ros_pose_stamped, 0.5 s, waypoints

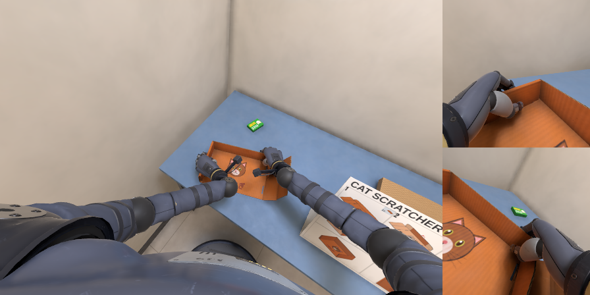R 565 -84 17, 26 20 -95, 94 19 30, 0, tips 17 43 123, 22 57 124, 4 51 125, -11 48 119, -28 53 110. L 518 161 32, 65 15 -74, -20 -91 -37, 8, tips 14 -32 124, 20 -56 125, 4 -54 124, -12 -55 121, -29 -54 109. Base. Head 12 57. Camera 115 14 771, 53 11 -84, 21 -98 0
right_pose: {position: {x: 0.5654, y: -0.0842, z: 0.0172}, orientation: {x: 0.617, y: 0.770, z: 0.159, w: 0.041}}
right_gripper: {position: 0.0000}
right_thumb: {thumb_x: 0.0173, thumb_y: 0.0434, thumb_z: 0.1227}
right_index: {index_x: 0.0221, index_y: 0.0571, index_z: 0.1241}
right_middle: {middle_x: 0.0038, middle_y: 0.0508, middle_z: 0.1248}
right_ring: {ring_x: -0.0113, ring_y: 0.0477, ring_z: 0.1188}
right_little: {little_x: -0.0281, little_y: 0.0529, little_z: 0.1096}
left_pose: {position: {x: 0.5181, y: 0.1608, z: 0.0317}, orientation: {x: -0.919, y: 0.159, z: -0.331, w: 0.141}}
left_gripper: {position: 0.0076}
left_thumb: {thumb_x: 0.0140, thumb_y: -0.0325, thumb_z: 0.1240}
left_index: {index_x: 0.0204, index_y: -0.0558, index_z: 0.1251}
left_middle: {middle_x: 0.0043, middle_y: -0.0543, middle_z: 0.1237}
left_ring: {ring_x: -0.0122, ring_y: -0.0553, ring_z: 0.1214}
left_little: {little_x: -0.0286, little_y: -0.0538, little_z: 0.1094}
base: {forward: 0.0000, left: 0.0000, turn_left: 0.000}
head: {pan: 0.209, tilt: 1.000}

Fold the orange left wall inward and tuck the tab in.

right_pose: {position: {x: 0.5666, y: -0.0830, z: 0.0171}, orientation: {x: 0.618, y: 0.769, z: 0.161, w: 0.041}}
right_thumb: {thumb_x: 0.0102, thumb_y: 0.0754, thumb_z: 0.1045}
right_index: {index_x: 0.0195, index_y: 0.0382, index_z: 0.1144}
right_middle: {middle_x: 0.0052, middle_y: 0.0367, middle_z: 0.1158}
right_ring: {ring_x: -0.0105, ring_y: 0.0412, ring_z: 0.1151}
right_little: {little_x: -0.0280, little_y: 0.0528, little_z: 0.1096}
left_pose: {position: {x: 0.5173, y: 0.1602, z: 0.0348}, orientation: {x: -0.938, y: 0.111, z: -0.304, w: 0.125}}
left_gripper: {position: 0.0136}
left_thumb: {thumb_x: 0.0142, thumb_y: -0.0287, thumb_z: 0.1238}
left_index: {index_x: 0.0204, index_y: -0.0594, index_z: 0.1251}
left_middle: {middle_x: 0.0043, middle_y: -0.0579, middle_z: 0.1237}
left_ring: {ring_x: -0.0122, ring_y: -0.0596, ring_z: 0.1214}
left_little: {little_x: -0.0285, little_y: -0.0574, little_z: 0.1094}
base: {forward: -0.0001, left: 0.0000, turn_left: 0.000}
